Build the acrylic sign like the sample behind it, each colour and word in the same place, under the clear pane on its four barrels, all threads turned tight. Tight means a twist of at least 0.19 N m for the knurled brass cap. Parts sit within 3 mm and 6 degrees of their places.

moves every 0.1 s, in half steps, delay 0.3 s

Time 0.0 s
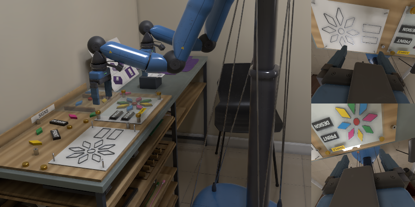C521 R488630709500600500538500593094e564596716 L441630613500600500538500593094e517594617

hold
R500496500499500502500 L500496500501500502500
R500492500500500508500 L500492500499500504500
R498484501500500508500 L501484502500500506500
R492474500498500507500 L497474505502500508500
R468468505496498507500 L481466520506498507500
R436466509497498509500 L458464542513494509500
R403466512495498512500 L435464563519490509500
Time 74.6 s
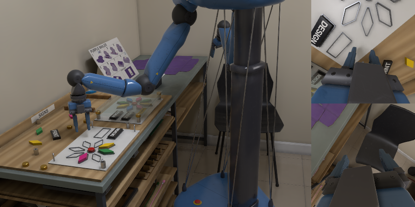C521 R602644855494587549590483540094e612643764 L413666621502599489405499470042e484628653

L454500618507492502500
L454500618507492502500
L454500618507492502500
L455500614507492502500
L462504597505492503500
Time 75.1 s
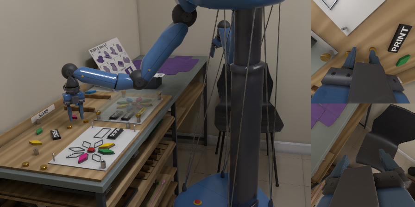C521 R602644855494587549590483540094e612643764 L399666654501600495408499461042e477625665

L470508576505494503500
L484510543
L494506514
L499502502
hold
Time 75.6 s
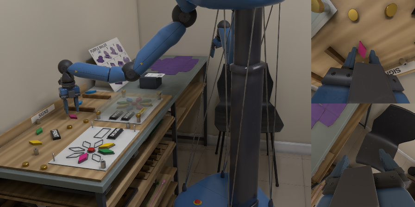C521 R602644855494587549590483540094e612643764 L389668681500600500411500455042e468618676

L500500500
hold
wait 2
L502512499
L502524501
L502528501
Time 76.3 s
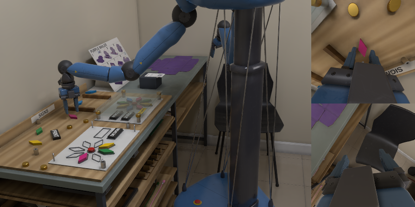C521 R602644855494587549590483540094e612643764 L388669681500600500411500455042e468617677

L501524502
L500516500
L500508500500500500480
hold
L500500500
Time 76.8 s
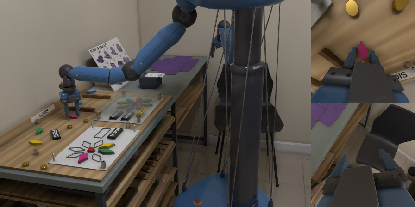C521 R602644855494587549590483540094e612643764 L388675682500600500411500455042e468618677

hold
hold
hold
hold
hold
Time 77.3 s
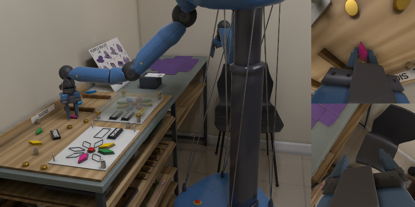C521 R602644855494587549590483540094e612643764 L388675682500600500411500455028e468617677

L502498499500500500493
L502488499
L499474498500500500504
L502458493
L507452481500502500500
L519468451499508498500
L530488418499512498500
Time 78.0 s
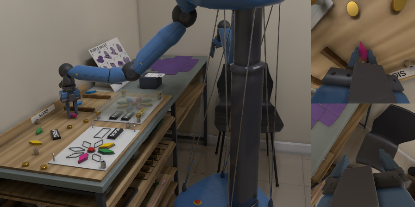C521 R602644855494587549590483540094e612643764 L389671681500600500411500455027e468618677

L539498392500514500500
L545500380500516500500
L548500375500516500500
L546500375499516498500
L546500375499516498500
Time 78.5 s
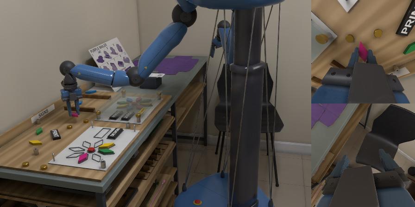C521 R602644855494587549590483540094e612643764 L396666662500600500407500464027e473622669

L546500375500516500500
L546500375498516501500
L546500375498516501500
L544502382499516498500
L541506392499516498500
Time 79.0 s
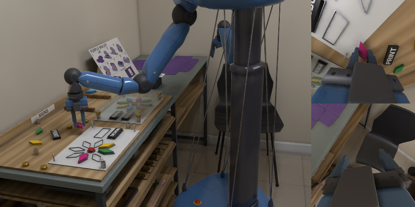C521 R602644855494587549590483540094e612643764 L410666627500600501402500479027e482627655

L527518423498510501500
L516528456498506501500
L507526483
L501516498
L500508500
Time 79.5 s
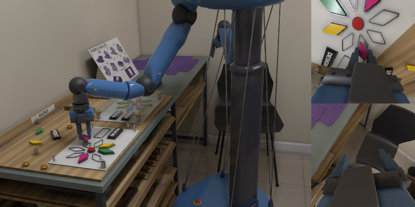C521 R602644855494587550590483540094e612643764 L420669600500600500400500492027e486626643

hold
hold
hold
L499504502
L499508502498500501500
L500508500
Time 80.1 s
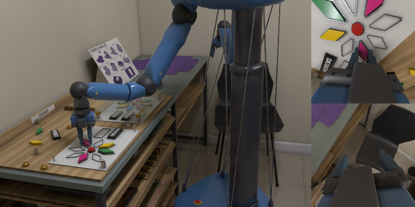C521 R602644855494587549590483540094e612643764 L421672599500600500400500492027e487626642

L500506500500500500510
L500504500500500500508
hold
hold
L500500500
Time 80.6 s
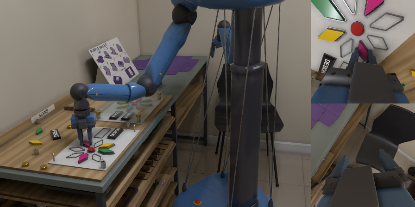C521 R602644855494587549590483540094e612643764 L420674599500600499400500492027e487626642

L500490500
L500474500
L499448504499502502500
L498430515497504505500
L490440543495508506500
